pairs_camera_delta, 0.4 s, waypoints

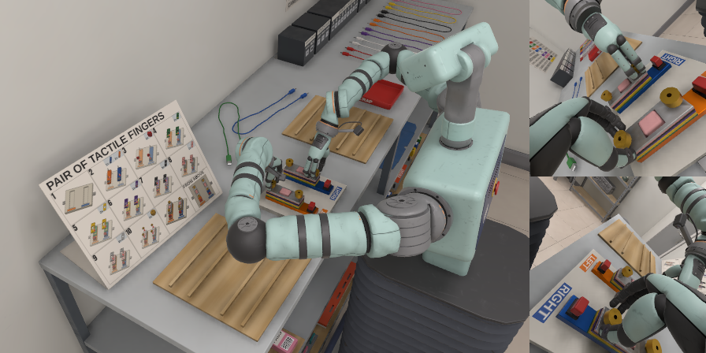R 148 -13 1390, -1 72 69, -63 53 -56, 26, tips 13 20 105, 18 59 106, 3 59 106. L 22 19 1351, -2 75 66, -40 60 -69, 25, tips 12 -21 104, 18 -58 105, 3 -58 105. Base. Camera 1847, 1 -74 -68

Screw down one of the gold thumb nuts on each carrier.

R: position x=-1 y=-1 z=+0 rotation rx=-0.1 ry=-37.2 rz=-34.7 grip=+1 thumb thumb_x=+0 thumb_y=+1 thumb_z=+0 index index_x=+0 index_y=+0 index_z=+0 middle middle_x=+1 middle_y=+0 middle_z=+0 | L: position x=+2 y=-2 z=+2 rotation rx=+1.4 ry=-37.4 rz=-34.1 grip=+1 thumb thumb_x=+0 thumb_y=+0 thumb_z=+0 index index_x=+0 index_y=+0 index_z=+0 middle middle_x=+0 middle_y=+1 middle_z=+0 | base forward=+0 left=+0 turn_left=+0.0
